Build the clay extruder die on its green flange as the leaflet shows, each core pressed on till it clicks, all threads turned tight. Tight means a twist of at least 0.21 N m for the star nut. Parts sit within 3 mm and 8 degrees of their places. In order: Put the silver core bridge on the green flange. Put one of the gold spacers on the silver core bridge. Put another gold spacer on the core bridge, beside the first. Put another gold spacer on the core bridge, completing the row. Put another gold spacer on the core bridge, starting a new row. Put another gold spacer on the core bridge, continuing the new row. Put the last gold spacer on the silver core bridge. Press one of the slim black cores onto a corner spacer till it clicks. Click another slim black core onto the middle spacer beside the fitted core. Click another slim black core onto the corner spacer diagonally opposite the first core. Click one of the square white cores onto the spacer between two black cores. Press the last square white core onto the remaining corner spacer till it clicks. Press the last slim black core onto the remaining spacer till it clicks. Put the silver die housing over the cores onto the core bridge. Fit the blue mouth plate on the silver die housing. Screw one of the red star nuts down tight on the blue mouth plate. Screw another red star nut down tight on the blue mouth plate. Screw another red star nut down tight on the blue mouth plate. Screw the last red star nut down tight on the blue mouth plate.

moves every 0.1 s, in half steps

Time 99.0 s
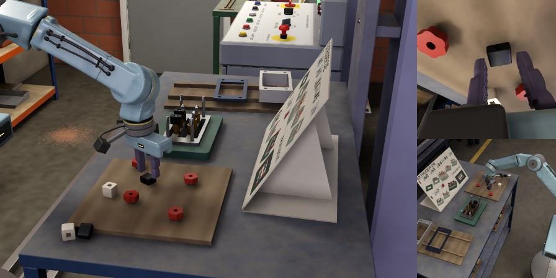C525 R464643515505600506577500436033e389561530

R492484500538500470510
R492488498535500471500
R496492501528500478500
R498498501515500487500
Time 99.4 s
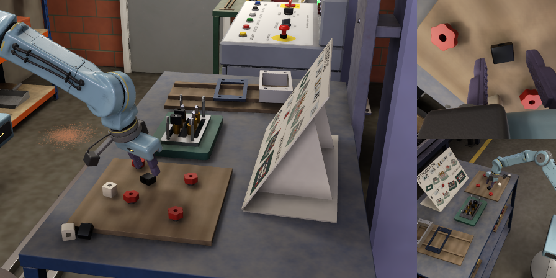C525 R463641515523593528576500436043e378560517

hold
R501500502
hold
hold
